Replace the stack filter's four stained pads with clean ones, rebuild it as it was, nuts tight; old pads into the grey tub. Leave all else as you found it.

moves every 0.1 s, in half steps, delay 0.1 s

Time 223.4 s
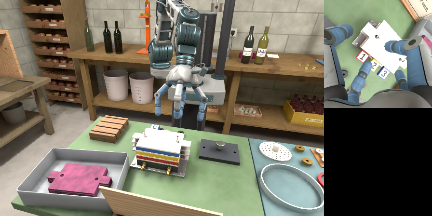C529 R516587392489589456403500523118t500431657i531500657m500567657r469500657e506504486

R611508507539500491500t500512500m500488500
R608512504539500491500t500512500m500488500
R604530503538500492500t500512500m500488500
R590550505532500493500t500512500m500488500
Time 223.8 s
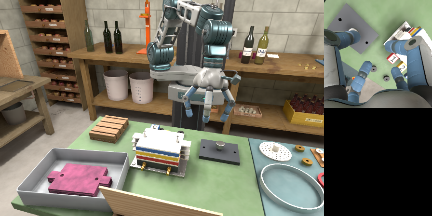C529 R543589394497599487403500524085t500448658i531500657m500552658r469500657e517511464

R558572502521500494500t500512500m500488500
R527580502509500495500t500512500m500488500
R509554502503500497500t500509500
R502520501t500507498i489500496m500489497r511500496
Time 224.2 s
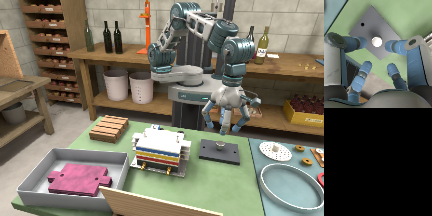C529 R554604395499600500403499524056t500463658i531500657m500538658r469500657e521518455

Rt500504500i501500500m500496500r499500500
Rt500508497i489500496m500488496r511500496
R498504499t500501501i506500502m500500501r494500502
R498524499t500505499i494500498m500492498r506500498
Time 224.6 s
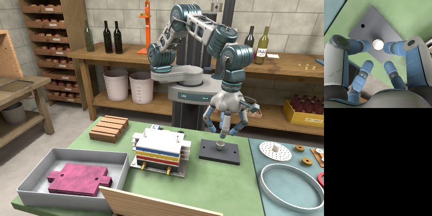C529 R554605395500600500403500524039t500471656i525500655m500528656r475500655e521518455

R500546500t500498501i507500502m500504502r493500502e505524494
R501566498t500498501r495500502
R500574500
R500558500i503500501
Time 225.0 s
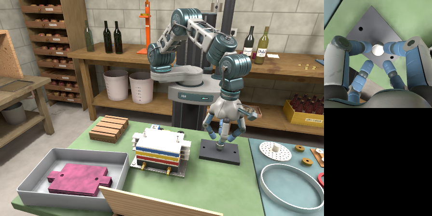C529 R554616395500600500403500524042t500469657i530500657m500530657r470500657e523524453

R500532500
R500512500
hold
hold
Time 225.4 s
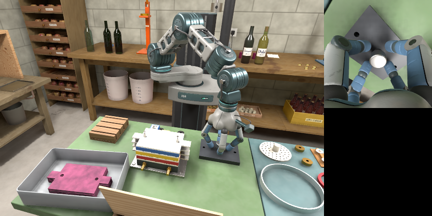C529 R554623395500600500403500524043t500469657i531500657m500531657r469500658e523525452

hold
Rt500505500i496500500m500496500r505500500
R500500500
Rt500505500i495500500m500495500r505500500
Rt500505500i495500500m500495500r505500500
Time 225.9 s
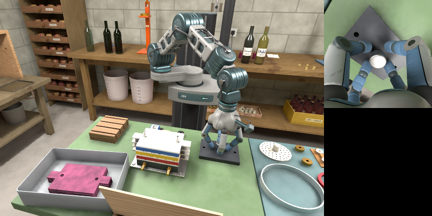C529 R554622395500600500403500524036t500473658i528500657m500528657r473500658e523525452

Rt500505500i495500500m500496500r505500500
Rt500505500i495500500m500495500r505500500
Rt500500499i498500500m500495500r501500500
Rt500507497i490500496m500490496r511500495
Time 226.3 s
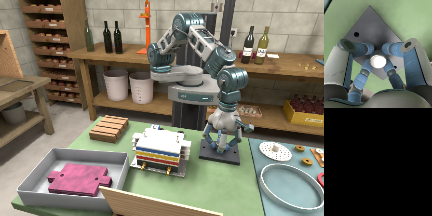C529 R554622395500600500403500524029t500476658i524500658m500524658r476500658e523525452

Rt500515492i479500489m500479489r522500488
Rt500521489i471500483m500472483r531500482
Rr529500483
hold
hold
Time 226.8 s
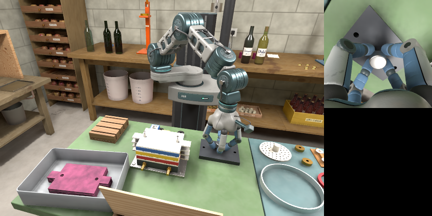C529 R554623395500600500403500524024t500478656i522500657m500522657r478500657e523525452

hold
hold
R500492500
hold
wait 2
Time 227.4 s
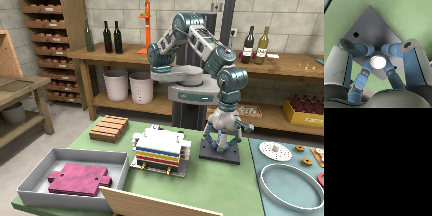C529 R554622395500600500403500524024t500478656i522500657m500522657r478500657e523525452

R500480500
R500456500
R500424500
R500394500
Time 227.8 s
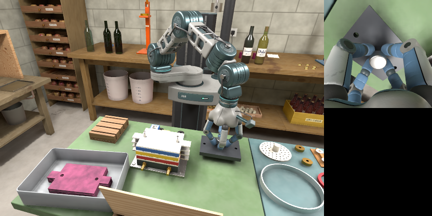C529 R554614395500600500403500524024t500478656i522500657m500522657r478500657e522521454

R500382500e488466521
R497384500
R473396495
R446414486
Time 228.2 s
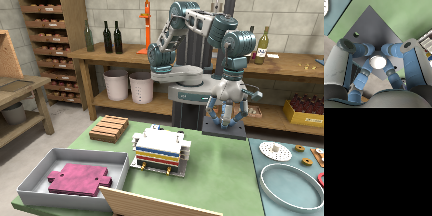C529 R552590394500600500403500524024t500478656i522500657m500522657r478500657e519514458

R416448482t500518491i473499484m500473484r528499484
R399480478
R389496478
R388498475e456508497
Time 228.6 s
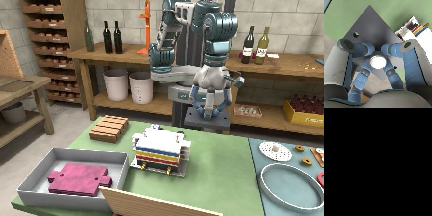C529 R532584390500600500403500524024t500478656i522500656m500522657r478500657e510512459

R390498476e458510494
R390498476e459512490
R391500477
R400506479
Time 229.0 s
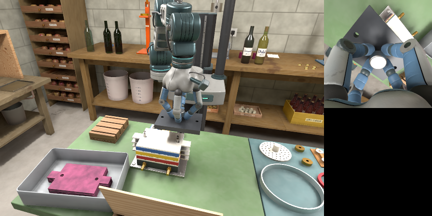C529 R508584385500600500403500524024t500478656i522500656m500522657r478500657e501515457

R435516485
R471526494
R496520499
hold
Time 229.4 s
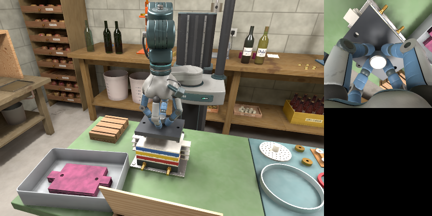C529 R499589383500600500403500524024t500478656i522500656m500522657r478500657e497517455

hold
Ri473499484m500473483r528499483
Ri473499484r528499483
R499496502i473499484r528499483
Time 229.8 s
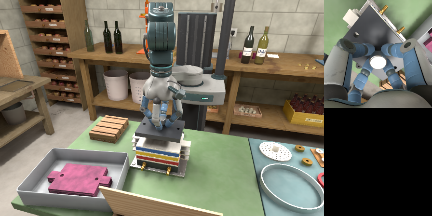C529 R499589383500600500403500524024t500478656i522500656m500521657r479500657e498517455

R499498502i473499484r528499483
R499500502i473499485r528499484
Ri473499485r528499484
Ri473499484r528499484
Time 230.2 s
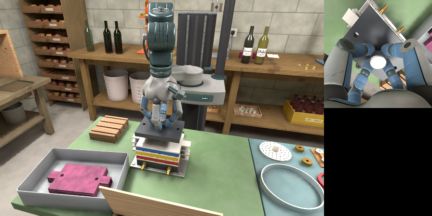C529 R499589383500600500403500524024t500478656i522500656m500521656r479500657e497517455

R499496502i473498484r528498484
Ri473498484r528498484
R500500500i473498484r528498484
R502506501i473498484r528498484
R502510501i473498484r528498484
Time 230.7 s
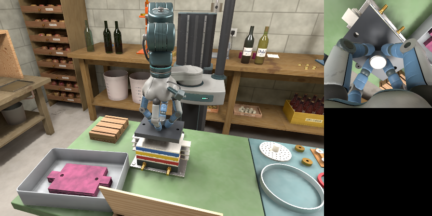C529 R499590383500600500403500524024t500478656i522500656m500521656r479500657e497517455

R500510500i473498484r528498484
R500510500i473498484r528498484
R500512500t500517492i473498484r528498484
R502508501i473498484r528498484
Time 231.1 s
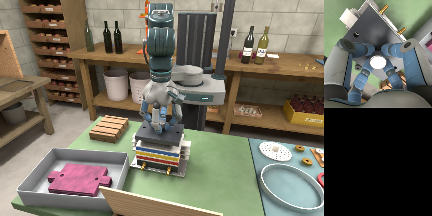C529 R499594383500600500403500524024t500478656i522500656m500521656r479500657e497518455

Ri473498484r528498484
Ri473498484r528498484
R499496502i473498484r528498484
Ri473498484r528498484
R500502500i473498484r528498484
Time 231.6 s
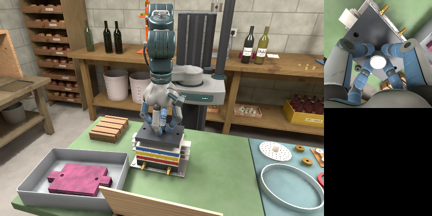C529 R499594383500600500403500524024t500478657i522500656m500521656r479500657e497518455

R500514500i473498484r528498484
R500520500i473498484r528498484
R500516500i473498484r528498484
R502508501i473498484r528498484
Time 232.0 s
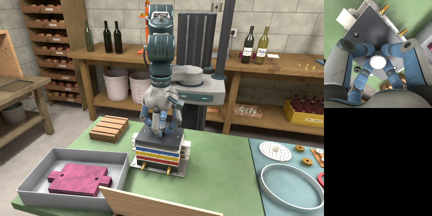C529 R499598383500600500403500524024t500478657i522500656m500521656r479500657e497519454

Ri473498484r528498484
Ri473498484r528498484
Ri473498484r528498484
Ri473497484r528497484
R500502500t500509496i486499493m500486493r515499493
Rt500501500i499500500m500499500r501500500
Rt500498500i502500500m500502500r498500500
Rt500496500i504500500m500504500r496500500
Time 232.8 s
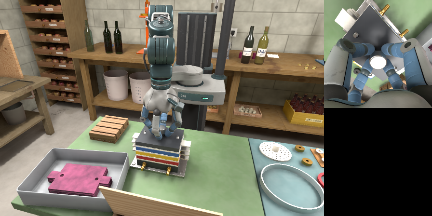C529 R499598383500600500403500524028t500477657i524500657m500523657r477500657e497519454

Rt500492500i508500500m500508500r491500500
Rt500491500i509500500m500509500r489500500
Ri506500500r489500500
Rt500496501m500506501r491500501
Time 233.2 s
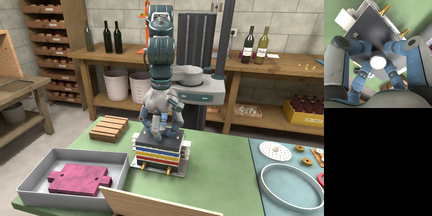C529 R499599383500600500403500524044t500468657i531500657m500531657r468500657e497519454

Ri501500501
Rt500502499i496500499m500496499r504500499
Rt500507497i488500496m500487496r514500496
Rt500512495i481500492m500480492r522500492
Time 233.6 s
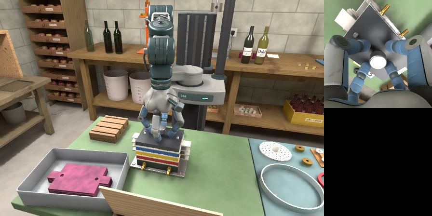C529 R499599383500600500403500524040t500470656i528500656m500529656r469500656e497519454

Rt500509497i486500494m500485494r517500494
Rt500494503i510500504m500510504r491500504
Rt500486504i517500504m500517504r484500504
Rt500485504i519500504m500519504r482500504
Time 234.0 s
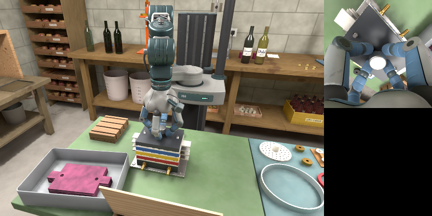C529 R499599383500600500403500524041t500469656i529500656m500529656r470500656e497519454

Rt500491502i511500502m500511502r490500502
Ri506500501m500506501r495500501
Rt500498500i502500500
Ri501500500r499500500
Rt500499500i499500500m500501500
Rt500505498i494500498m500494498r506500498
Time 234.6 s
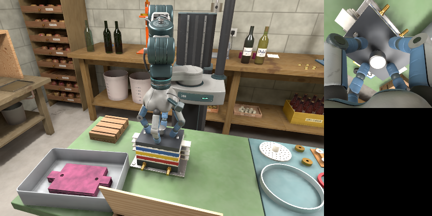C529 R499598383500600500403500524060t500461658i540500658m500540658r461500658e497519454

Rt500511497i485500496m500485496r515500496
R500498500t500516495i477500492m500477492r523500492
R500478500t500513496i481500493m500481493r519500493e499502504
R500458500t500493502i509500503m500509503r490500503
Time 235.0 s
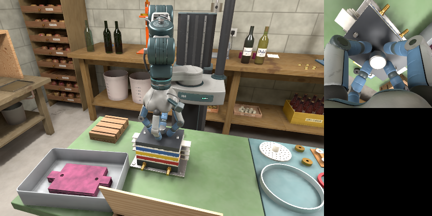C529 R499597383500600500403500524029t500475654i524500653m500522653r477500653e497519454

R499464502500498500500t500488504i515500505m500516505r484500505
Rt500488504i516500505m500517505r482500505
R500500500t500496502i506500502m500507502r493500502
R500500500t500499500m500501500r499500500
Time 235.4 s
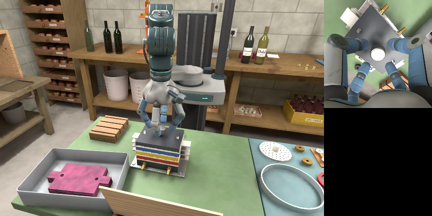C529 R499593383500600500403500523057t500462658i539500658m500538658r461500658e497518455

R500500500t500501499i498500499r502500499
R501502498r502500499
R503482500500498500500
R505452507500492500500r501500500
R515450528500460500500
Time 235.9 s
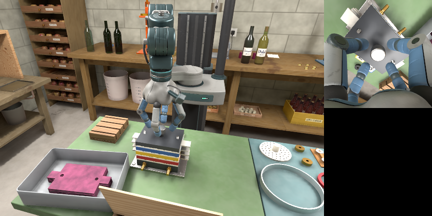C529 R499590383500600500402500521055t500463657i537500657m500537657r463500657e498516456

R529474556500422500500
R538494573500400500500
R540502577500394500500e512478567
R541506576500392500500
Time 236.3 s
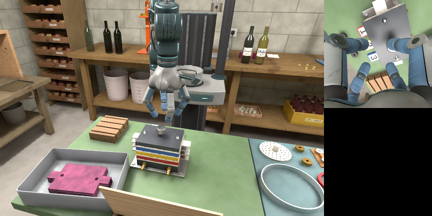C529 R505585395500600499407500464055t500463657i536500657m500537657r463500657e500510469

R541508576503392500500
R540510574503392500500
R538514570501392498500
R533526564500392500500
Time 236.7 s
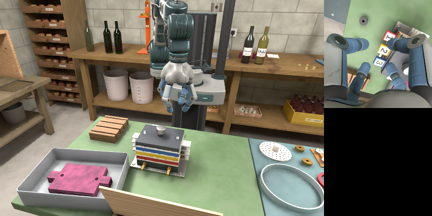C529 R514587411500600500461500408055t500463657i536500657m500537657r463500657e502504483

R529542553502392501500
R520566535503394500500e509506508
R510590519501398498500e510518485
R504596508500408500500e510520472
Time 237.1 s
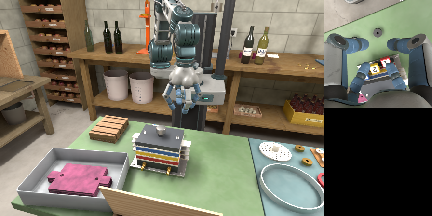C529 R519596421500600500530500404055t500463657i536500657m500537657r463500657e504504486

R502586501500422500500e508520468
R500556500500450500500
R499524502500480500500
hold
